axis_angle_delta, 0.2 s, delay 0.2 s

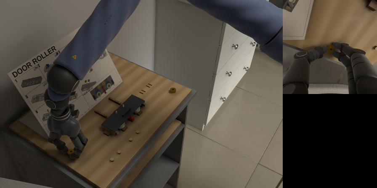R 704 -685 38, 0 0 -100, -60 80 0, 14, tips 0 -18 176, 15 19 178, -15 18 177. Base. Camera 956 56 1023, -44 -57 -69, -79 61 0

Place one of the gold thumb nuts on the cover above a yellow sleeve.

position: -0.1 -0.1 2.5; rotation: -0.24 -0.91 0.34 0.1; gripper: 0.0; thumb: 0.0 0.5 -0.1; index: 0.0 -0.5 -0.1; middle: 0.0 -0.4 -0.1
base: 0.0 0.0 0.0
